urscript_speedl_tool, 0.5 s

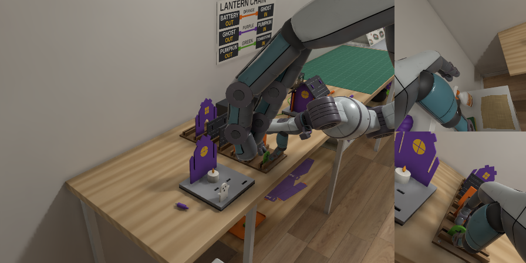R 231 609 976, -16 98 15, -75 -22 63, 17, tips 21 39 153, 30 77 154, 6 77 154. L 113 143 240, 0 100 0, 94 0 -34, 119, tips 21 14 152, 30 -130 154, 6 -130 154. Base. Camera 667, -1 47 88, 100 2 0

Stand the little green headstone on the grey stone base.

speedl(in_tool([0.000, 0.000, 0.000, 0.00, 0.00, 0.00]), a=5) # right
rq_move(248) # right
set_thumb([0.000, 0.011, 0.000]) # right
set_index([0.000, -0.011, 0.000]) # right
set_middle([0.000, -0.012, 0.000]) # right
speedl(in_tool([0.000, 0.000, 0.000, 0.00, 0.00, 0.00]), a=5) # left
rq_move(0) # left
set_thumb([0.000, 0.000, 0.000]) # left
set_index([0.000, 0.000, 0.000]) # left
set_middle([0.000, 0.000, 0.000]) # left
set_base([0.000, 0.000, 0.000])
